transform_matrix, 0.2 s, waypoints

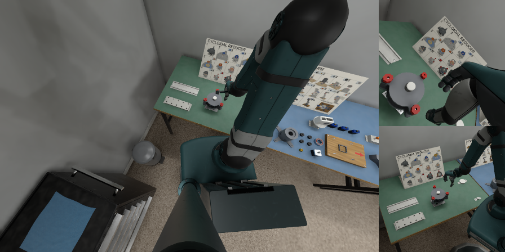R 461 -95 246, 0 0 -100, 96 -27 0, 52, tips 15 13 124, 21 80 125, 4 80 126. Base. Camera -4 169 926, 36 -2 -93, -7 -100 0
matrix: 0.269 0.963 -0.002 0.461 0.963 -0.269 0.002 -0.095 0.001 -0.002 -1.000 0.246; gripper: 0.052; thumb: 0.015 0.013 0.124; index: 0.021 0.080 0.125; middle: 0.004 0.080 0.126
base: 0.000 0.000 0.000

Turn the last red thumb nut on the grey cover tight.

done
